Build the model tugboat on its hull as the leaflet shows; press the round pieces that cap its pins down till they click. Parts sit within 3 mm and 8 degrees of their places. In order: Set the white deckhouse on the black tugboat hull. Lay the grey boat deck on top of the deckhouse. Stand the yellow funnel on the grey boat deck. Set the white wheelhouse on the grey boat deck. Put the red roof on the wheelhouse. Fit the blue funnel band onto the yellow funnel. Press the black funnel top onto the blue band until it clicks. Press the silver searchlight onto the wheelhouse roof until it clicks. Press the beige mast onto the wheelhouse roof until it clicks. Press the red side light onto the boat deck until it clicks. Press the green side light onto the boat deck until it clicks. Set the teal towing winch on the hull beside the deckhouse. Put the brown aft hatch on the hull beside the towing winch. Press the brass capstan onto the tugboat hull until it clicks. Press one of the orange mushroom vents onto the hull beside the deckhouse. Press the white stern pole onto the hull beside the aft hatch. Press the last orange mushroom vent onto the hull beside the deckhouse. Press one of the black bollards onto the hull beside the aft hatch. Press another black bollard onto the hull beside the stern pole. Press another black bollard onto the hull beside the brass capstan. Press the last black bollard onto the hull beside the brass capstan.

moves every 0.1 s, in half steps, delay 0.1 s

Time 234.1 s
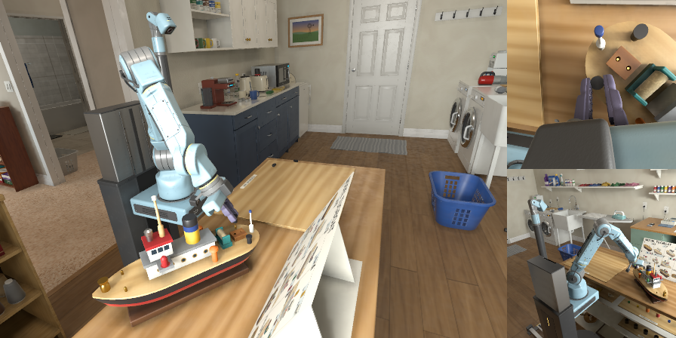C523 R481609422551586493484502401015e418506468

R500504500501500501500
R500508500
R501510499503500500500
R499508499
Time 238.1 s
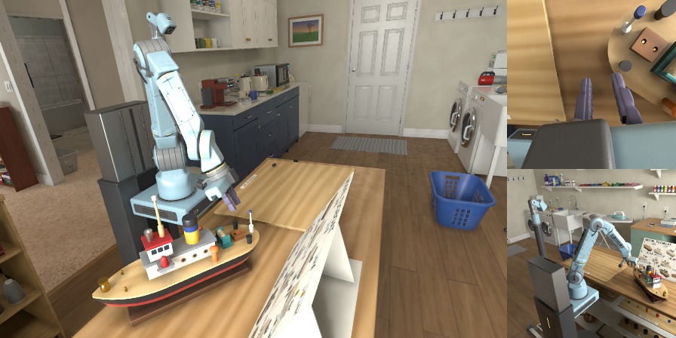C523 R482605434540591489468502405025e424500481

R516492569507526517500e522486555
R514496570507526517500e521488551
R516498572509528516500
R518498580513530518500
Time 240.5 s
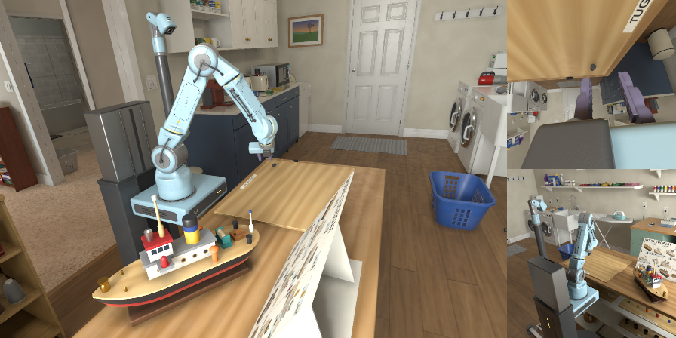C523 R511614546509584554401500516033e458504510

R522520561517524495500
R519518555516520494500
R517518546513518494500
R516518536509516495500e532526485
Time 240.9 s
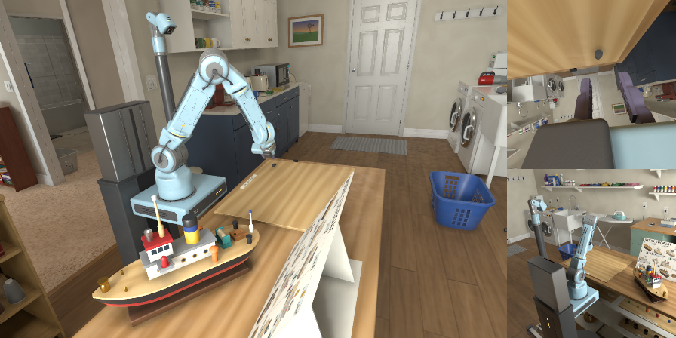C523 R516618560521576561405500532033e467510505

R513518536507514496500e528520510
R512520538509512498500e526514536
R513526536510512496500e529514554
R514528533507510496500e528516553
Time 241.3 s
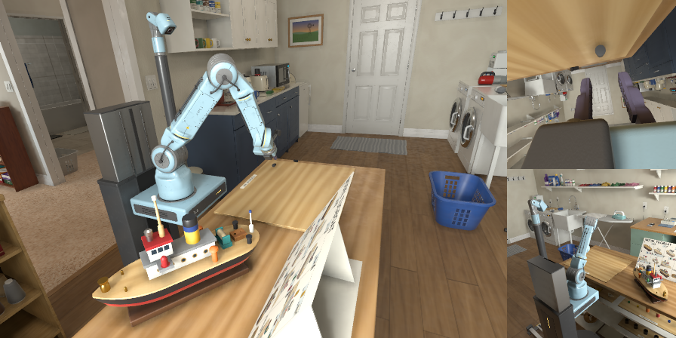C523 R519623568529571564409499542033e473515506

R510524520503506497500e521516535
R505516509e512510516
Re507504505
hold
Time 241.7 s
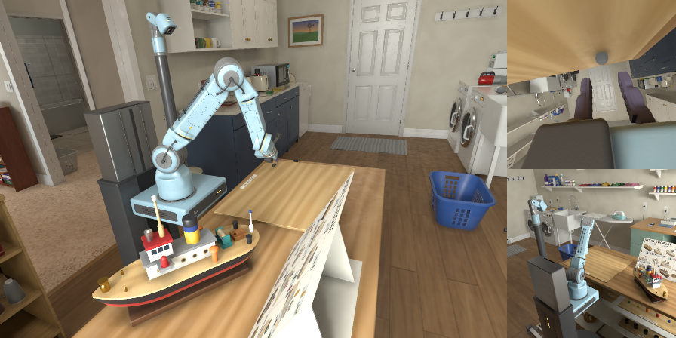C523 R520627572532570564411500545033e478518514

hold
hold
R498508504
R495516507501502499500
R497526511
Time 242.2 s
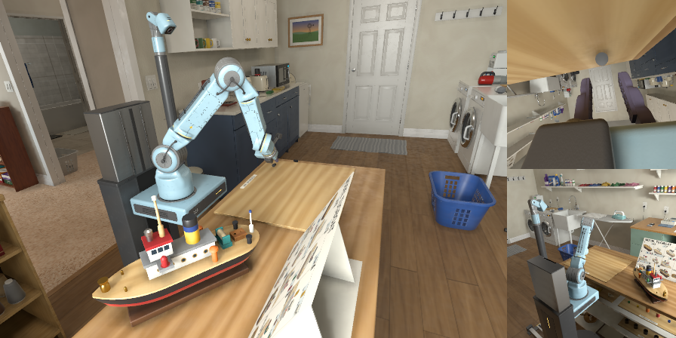C523 R520628573532570564411500545033e479518515

R499532514
R502528511
R499518508
hold
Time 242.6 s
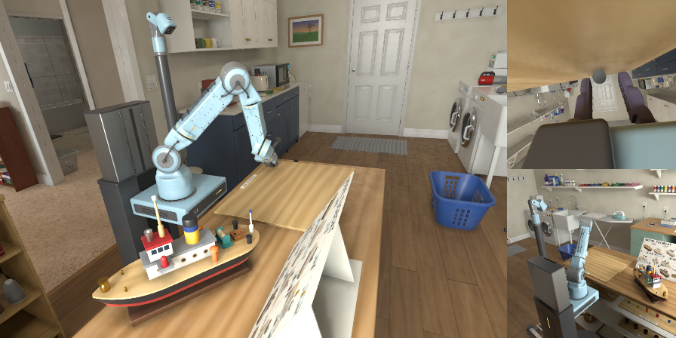C523 R520634575533569564411500546033e483522520

R499502501
hold
R500500500500500500467
hold
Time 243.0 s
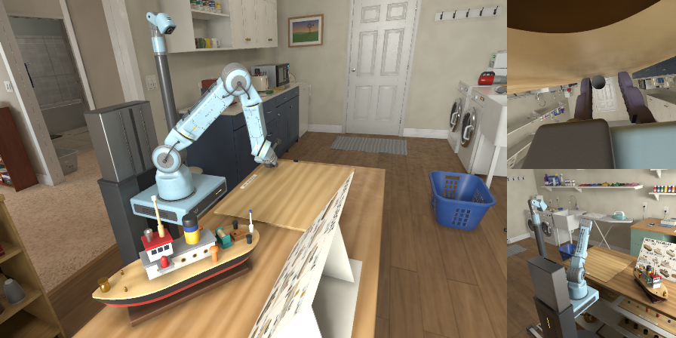C523 R520635576533569564411500546033e484523520

hold
hold
hold
hold
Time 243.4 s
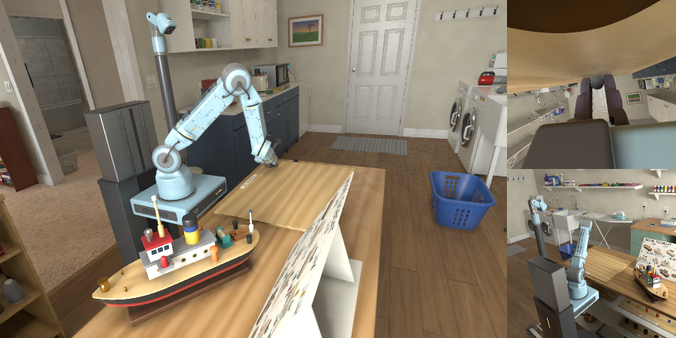C523 R520635576533569564411500546015e484523520

hold
hold
R500490500
R499478499
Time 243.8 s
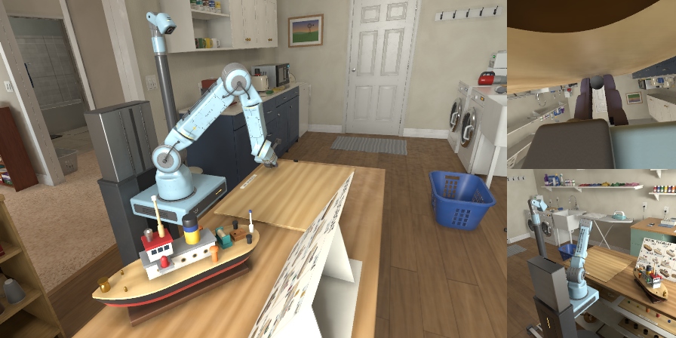C523 R520634576533569564411500546015e484523520

R494466490497498500500
R489458478496494501500e463468461
R482450465493492504500e455464441
R480450456493490504500
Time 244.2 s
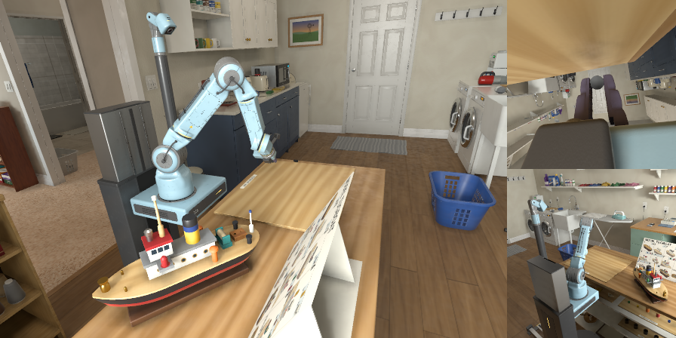C523 R518626572531571563410500544015e478518516

R479454455493490504500
R480462456493490504500
R480466459491490502500
R480468459491490502500e445462517
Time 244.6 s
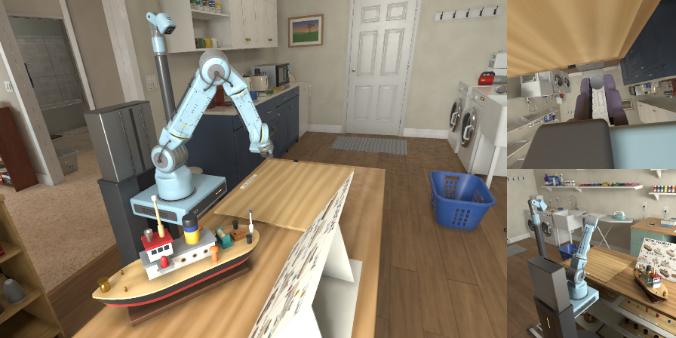C523 R513617563525575561407501537015e467511503

R475462450490488504500e434454543
R467456436487484503500e425454542
R459450421483482505500
R454450412481482506500
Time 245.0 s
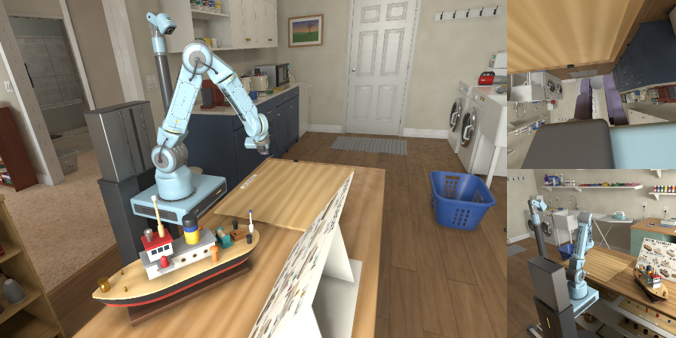C523 R507608550517580557404501527015e453502509

R456452408481480506500
R456454405481480503500
R455456404480478502500
R453460405480478502500
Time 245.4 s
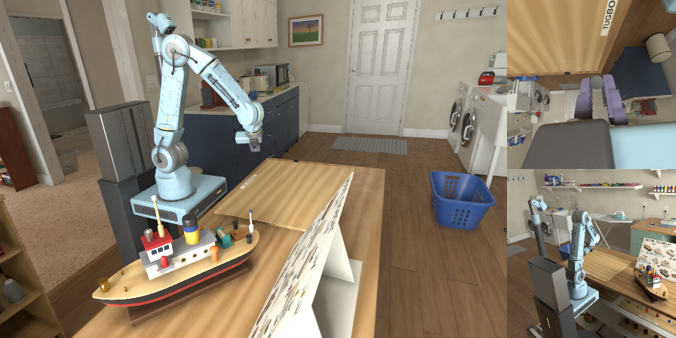C523 R497597530508588547401501513015e437495512

R455462401480478502500
R454464399480478502500
R454466399480478502500
R455470401480478499500
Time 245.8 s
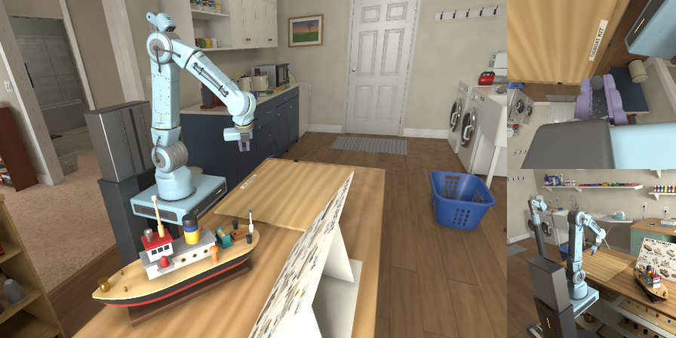C523 R487589509500594534400501497015e425493514

R455472398479476497500
R454472399480476496500
R455474398480476496500
R455478395480476496500
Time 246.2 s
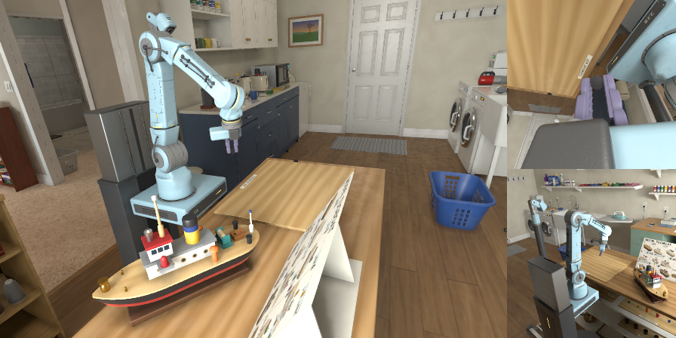C523 R476583487498598520402502480015e418492515

R455480395479478495500
R455482395481478493500
R454484397481476493500
R457486397482476492500
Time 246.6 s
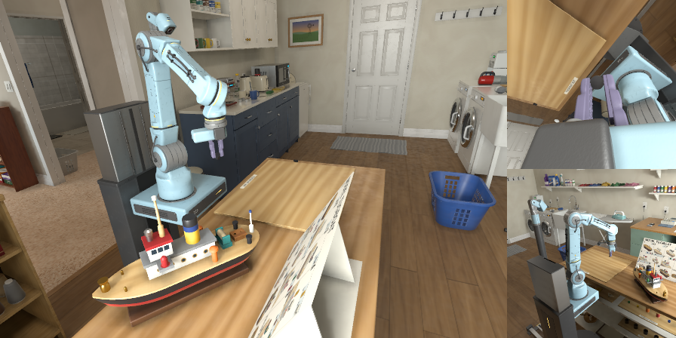C523 R466578465500600505407502463015e415492515

R455488395481476490500
R457490394481476490500
R457492394482476489500
R457494394482476486500
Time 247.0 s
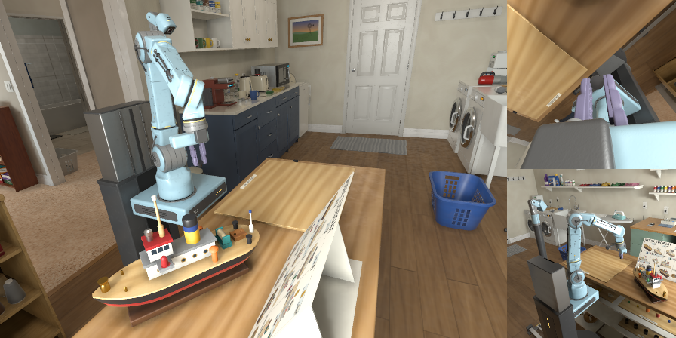C523 R456576443507599492415502447015e415492512

R455498393482476486500
R458500396482478486500
R458502396482478486500
R457504394484476485500e503514431
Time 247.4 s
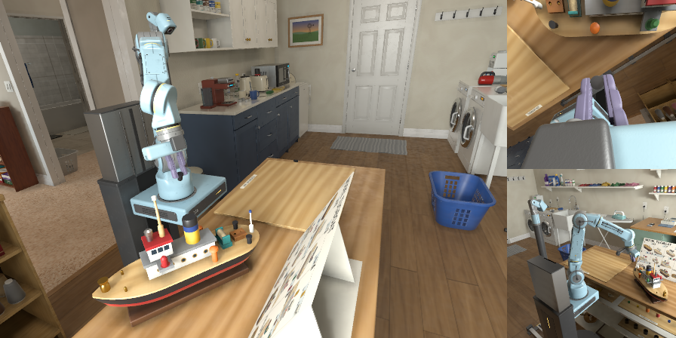C523 R447575420519597482425503434015e417493503

R458508396485476484500
R457512397485476484500
R458516398485476484500
R459520397487478482500
